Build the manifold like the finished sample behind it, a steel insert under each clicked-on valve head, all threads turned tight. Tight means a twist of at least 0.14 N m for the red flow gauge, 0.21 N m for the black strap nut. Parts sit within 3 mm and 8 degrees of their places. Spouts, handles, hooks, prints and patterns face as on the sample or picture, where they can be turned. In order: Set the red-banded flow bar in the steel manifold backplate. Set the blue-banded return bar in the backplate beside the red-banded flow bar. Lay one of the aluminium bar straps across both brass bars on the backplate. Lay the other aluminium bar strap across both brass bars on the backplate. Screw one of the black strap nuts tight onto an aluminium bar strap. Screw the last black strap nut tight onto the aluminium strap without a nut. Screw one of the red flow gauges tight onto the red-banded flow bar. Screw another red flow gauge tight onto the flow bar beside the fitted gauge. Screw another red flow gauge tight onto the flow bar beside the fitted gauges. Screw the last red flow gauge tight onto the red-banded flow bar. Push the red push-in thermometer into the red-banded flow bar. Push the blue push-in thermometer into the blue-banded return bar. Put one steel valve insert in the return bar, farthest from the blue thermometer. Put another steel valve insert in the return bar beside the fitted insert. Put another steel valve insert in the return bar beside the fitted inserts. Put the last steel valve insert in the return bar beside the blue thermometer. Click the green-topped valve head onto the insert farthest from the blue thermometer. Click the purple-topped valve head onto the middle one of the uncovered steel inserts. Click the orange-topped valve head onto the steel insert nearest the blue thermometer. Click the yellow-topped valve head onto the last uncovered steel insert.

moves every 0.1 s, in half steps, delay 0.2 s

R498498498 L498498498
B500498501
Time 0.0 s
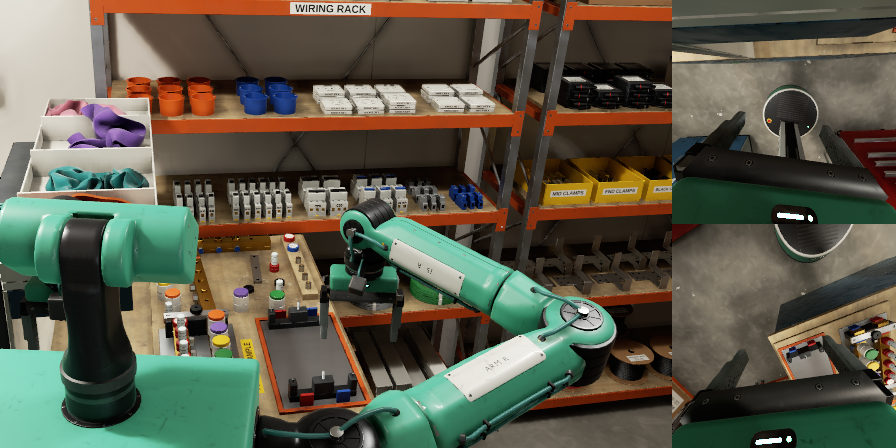C525 R521692537500600499400500499110e590649476 L408681502500600500600500502110e317639492

B501494503
B502489505
B504483508
B505477510
R504500498 B506472513
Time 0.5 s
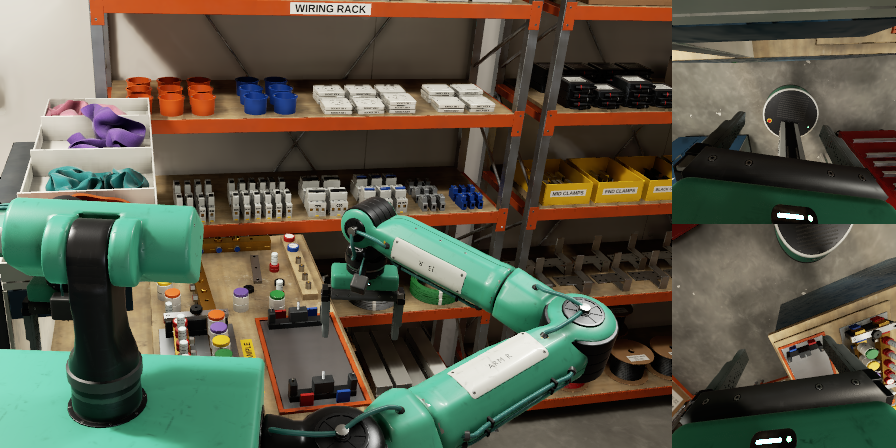C525 R522692538500600499400500498110e591649478 L410681502501600500600499503110e318639491

B507467516
L502498496 B509461519
B510457520
B510453522
B511448524
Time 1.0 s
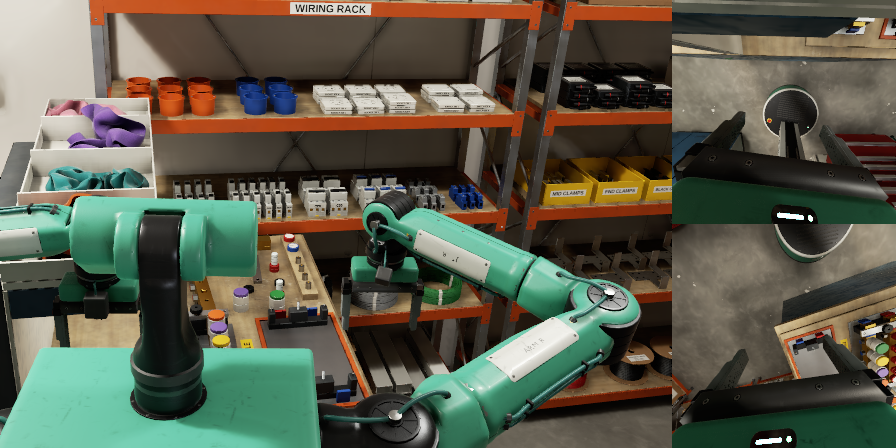C525 R531692546500600499400500492110e603649489 L421681504501600500600499509110e330639488

B512444526
B514440528
B514437530
B515434531
B515433532
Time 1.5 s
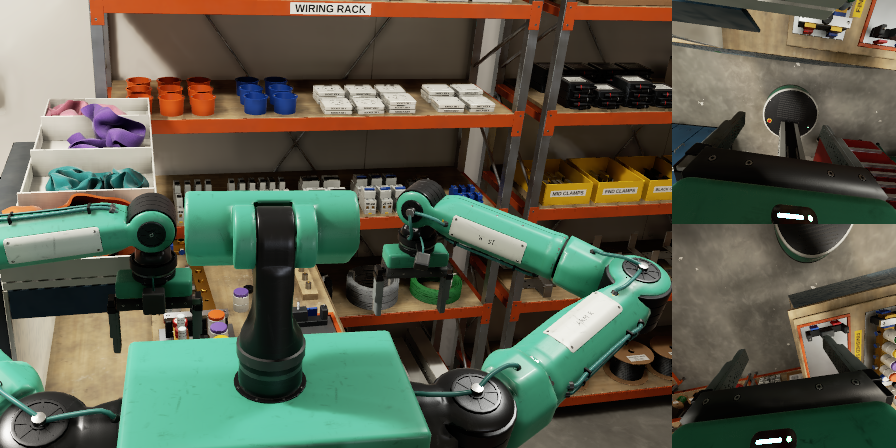C525 R548692564500600499402500482110e627649516 L443681510501600500598499520110e355639484

B516430533
B516429534
B517428534
B517428534
B517427534
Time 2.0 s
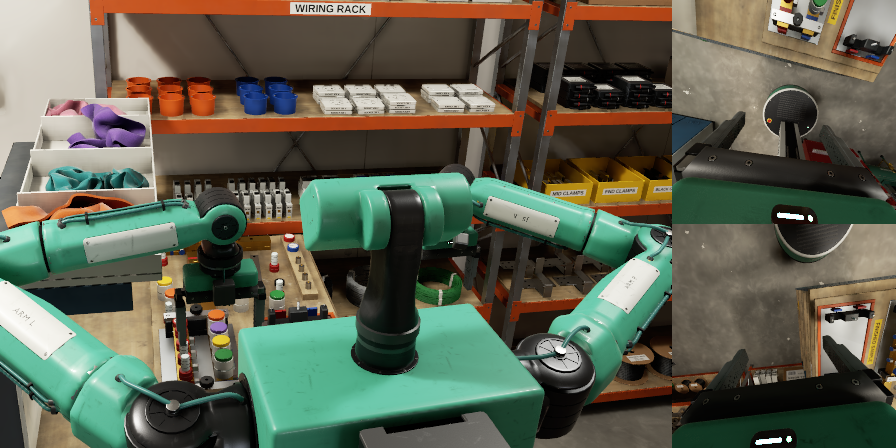C525 R563692583500600499404500471110e644649541 L465681518500600500595500531110e377639482

L499500497 B517427534
B517428534
R501498498 B516430533
B516431533
B516432532
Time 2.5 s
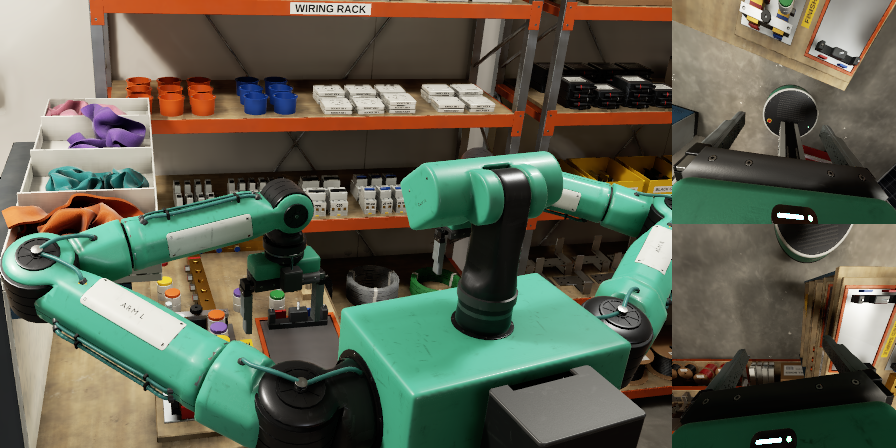C525 R579692610500600499409500458110e666649584 L491681532500600500590500543110e412639485

B515435531
B514437530
B513441528
B512444526
B511449524
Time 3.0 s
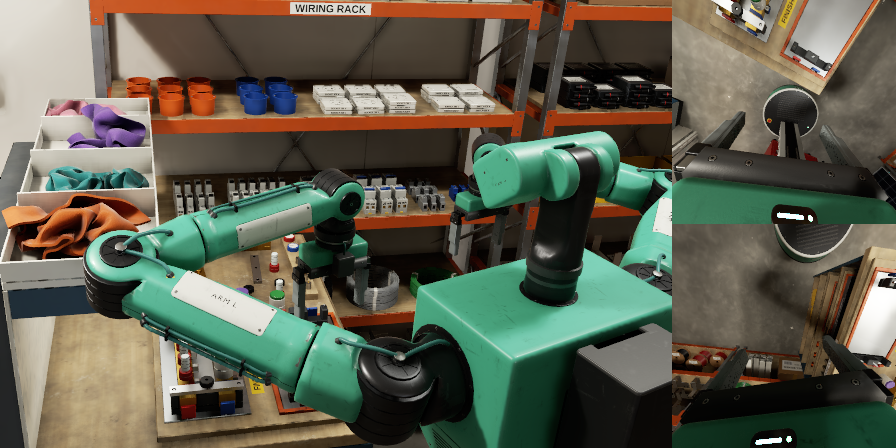C525 R588692634501600499415500448110e678649617 L510681546500600500585500553110e437639490

B511454522
B510458520
B508462518
B506467515
B506473513
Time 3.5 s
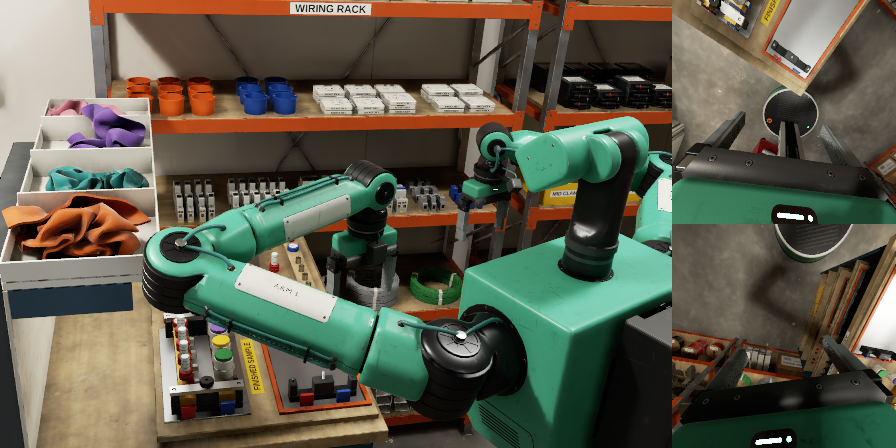C525 R593692649501600499419500441110e684649638 L521681556500600500580500560110e451639494

B505478510
B503484507
B502490505
B501495503
hold
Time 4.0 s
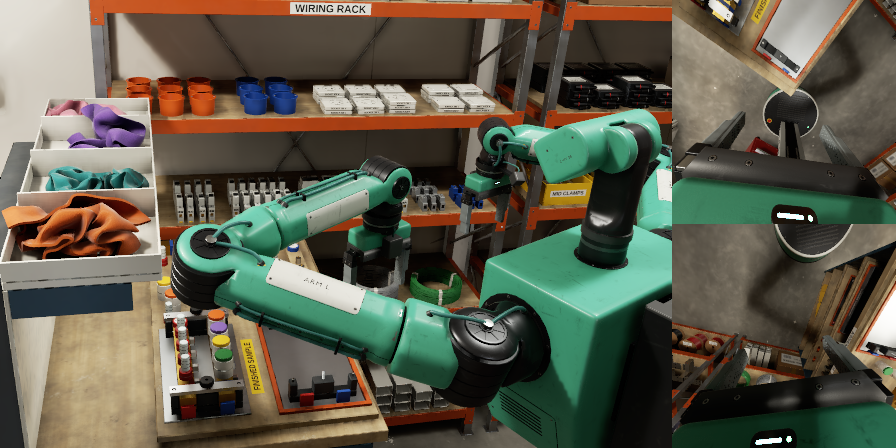C525 R595692658501600499421500438110e687649652 L528681562500600500578500563110e461639498

hold
hold
hold
hold
B500498503
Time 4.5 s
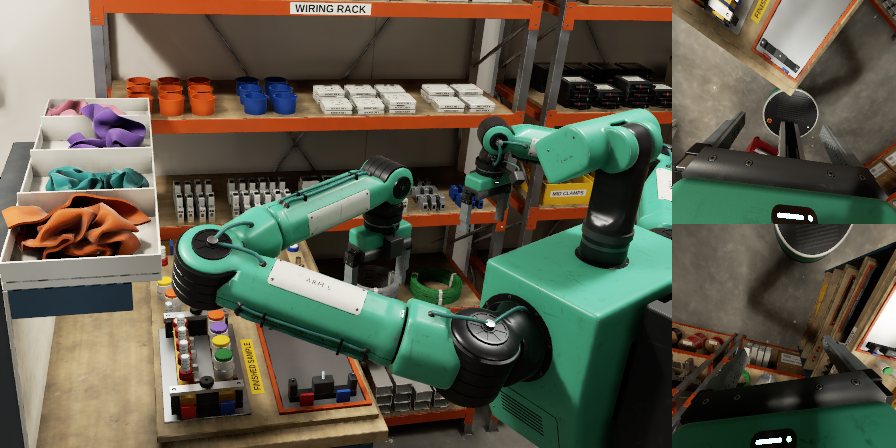C525 R595692658501600499421500438110e687649653 L528681562500600500578500563110e462639498

B501495508
B502490516
B503486523
B504481530
B505477537
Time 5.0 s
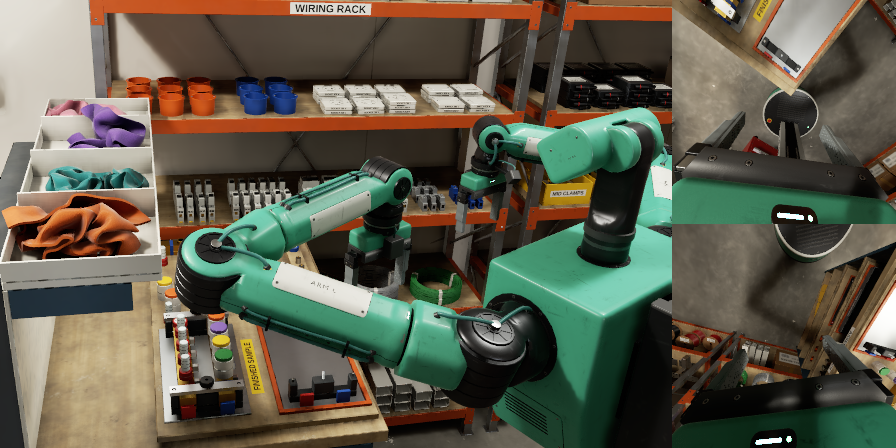C525 R591692660501600499424500435110e683649658 L528681561500600500575500566110e465639494

B506473544
B507470549
B508467555
B509463561
B509460566
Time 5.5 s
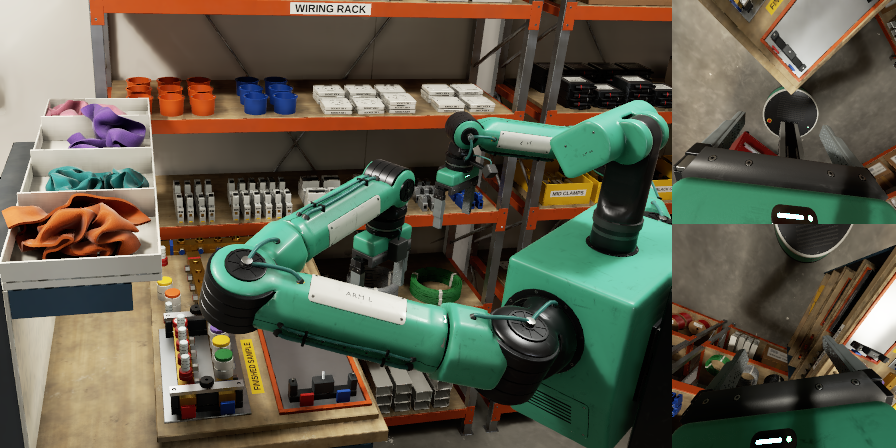C525 R574692666501600499436500423110e665649679 L529681557500600500563500578110e478639481

B510457571
B511455574
B512453577
B513450581
B514450583
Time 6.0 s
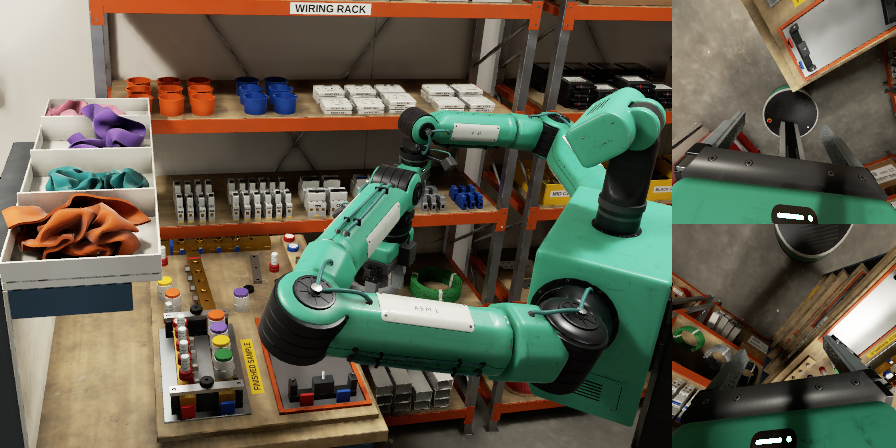C525 R547692668501600500459500409110e631649706 L532681552500600500540500592110e503639464

B514449585
B513449584
B513448585
B513448585
B513449584
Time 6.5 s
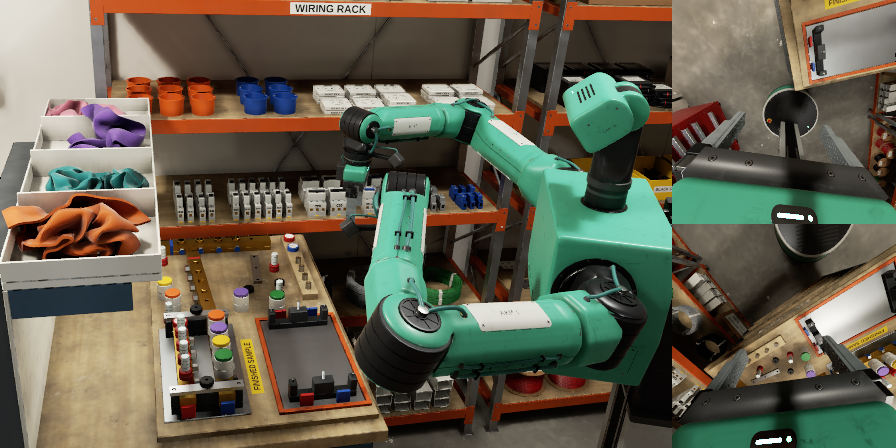C525 R518692664501600500486500401110e593649721 L536681547500600500513500599110e529639456

B513450583
B513452580
B512454576
B512455575
B511457571
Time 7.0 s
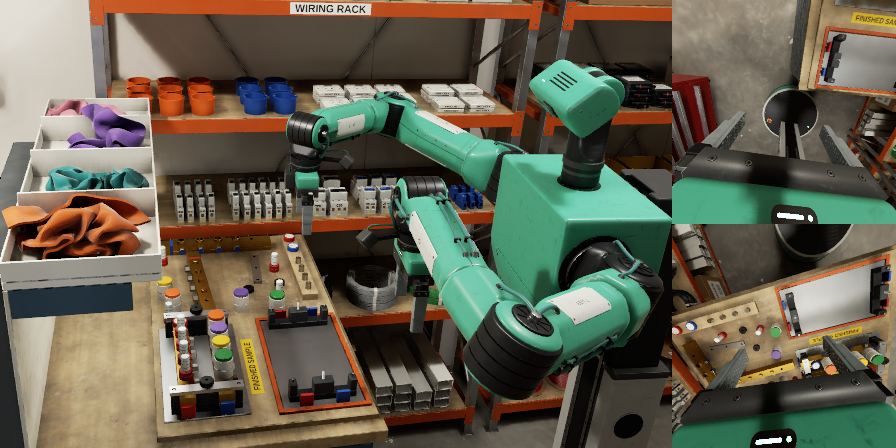C525 R487692647501600500520500402110e534649726 L543681544500600500479500598110e570639456

B510460566
B508463561
B508466555
B507469550
B506474543
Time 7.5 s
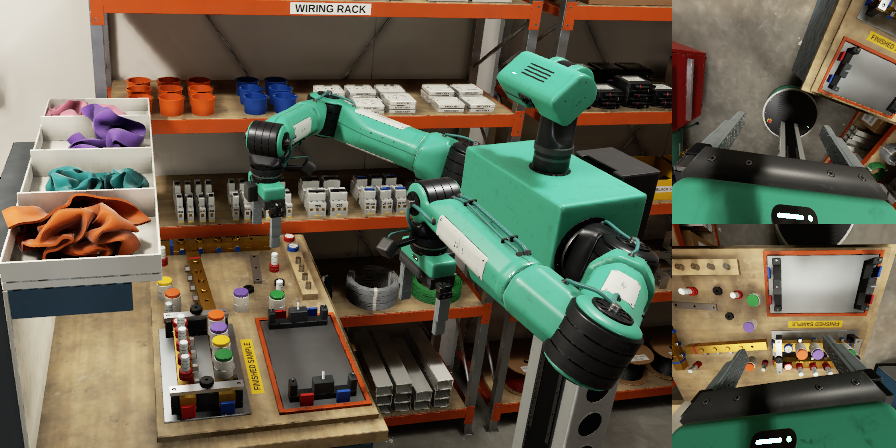C525 R469692630501600500543500410110e496649718 L548681543500600500456500590110e595639463

B505478536
B504482530
B503486523
B501491515
B501495508
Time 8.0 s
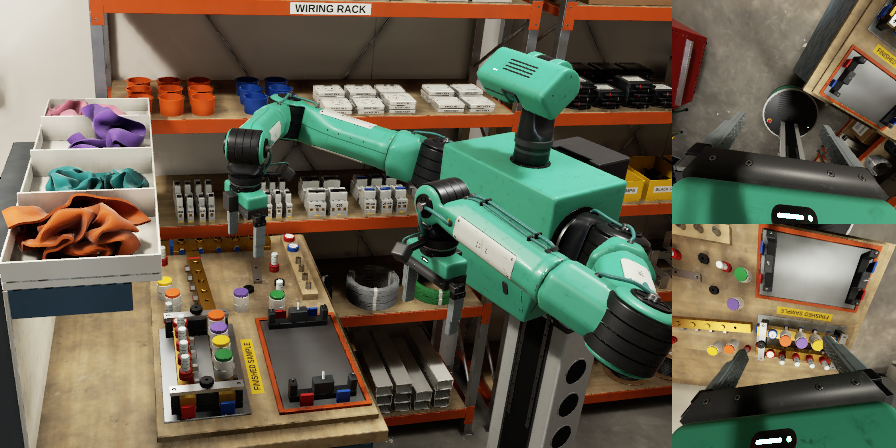C525 R461692619501600501554500416110e476649709 L551681542500600500445500584110e608639470

hold
hold
hold
hold
hold
